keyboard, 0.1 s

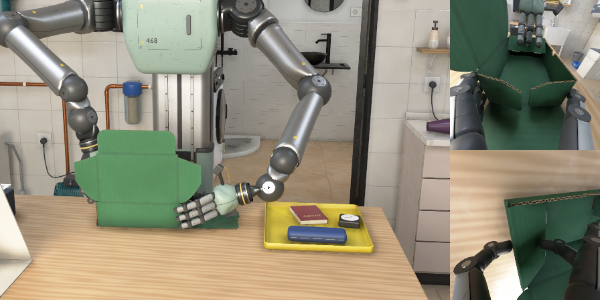R -306 547 1553, 27 96 -2, 96 -27 -6, 39, tips 0 -28 129, 23 101 130, 0 28 131, -23 103 129. L -101 558 1536, -96 27 6, 6 -1 100, 126, tips 0 82 142, 23 -78 144, 0 -78 145, -23 -76 146. Base. Camera 595, 0 25 97, 100 -1 0

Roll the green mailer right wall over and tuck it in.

R> a1 f2 s1 j2 x5
